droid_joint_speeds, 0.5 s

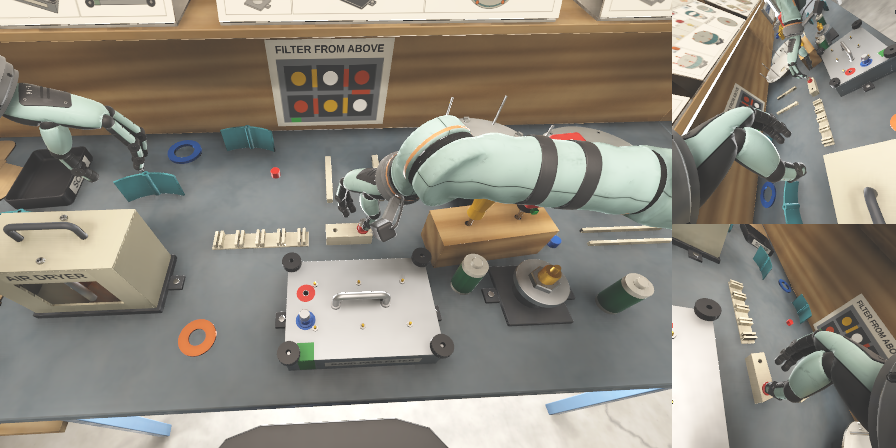R joints 73 53 -64 122 76 -78 72, 457 -55 935, -1 1 -100, 79 61 0, 26, tips 12 20 105, 20 58 105, 6 58 105. L joints 73 91 -55 112 137 -69 -9, 461 259 1051, 0 0 -100, -45 89 0, 40, tips 13 -13 104, 20 -65 105, 5 -66 106. Torso joints 232. Base. Head -3 46. Camera 144 -3 1347, 59 -3 -81, -5 -100 1

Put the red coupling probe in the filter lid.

[-0.05, 0.00, -0.02, -0.07, -0.10, -0.05, 0.18, 0.68, 0.000, 0.000, 0.000, 0.000, 0.000, 0.000, 0.000, 0.000, 0.000, 0.00, 0.00, 0.00, 0.00, 0.00, 0.00, 0.00, 0.51, 0.000, 0.000, 0.000, 0.000, 0.000, 0.000, 0.000, 0.000, 0.000, 0.000, 0.000, 0.000, 0.000, 0.00, 0.00]
